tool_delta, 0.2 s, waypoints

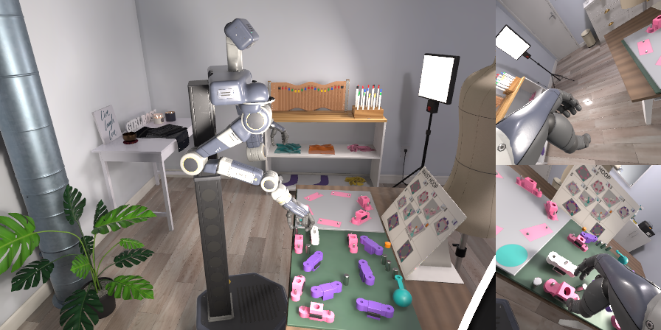R 174 750 1152, 0 100 1, 99 0 -17, 45, tips 15 17 124, 24 77 126, 6 76 125, -10 40 66, -22 39 59. L 156 637 1869, 0 100 0, -98 0 -20, 49, tips 15 -15 124, 21 -79 125, 4 -79 125, -12 -79 122, -28 -81 109. Base. Camera 849, -2 38 93, 100 4 0

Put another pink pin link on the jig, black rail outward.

R497497512500500500501t500500500m500500500r500500500l501500499 L500499501500500500499t500500500i500500500m500501500r500500500l500500500 B500500500
